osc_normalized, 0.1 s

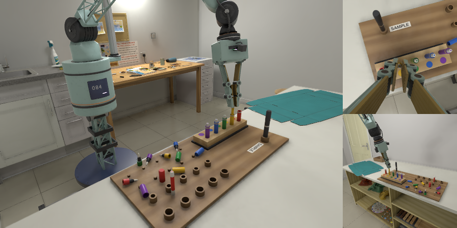R 945 251 147, 23 -11 -97, -41 -91 0, 9. Base. Camera 1399 -447 440, -72 58 -39, 64 76 -5

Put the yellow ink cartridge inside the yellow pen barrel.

[0.001, 0.001, -0.051, 0.000, 0.000, 0.000, 0.90, 0.000, 0.000, 0.000]
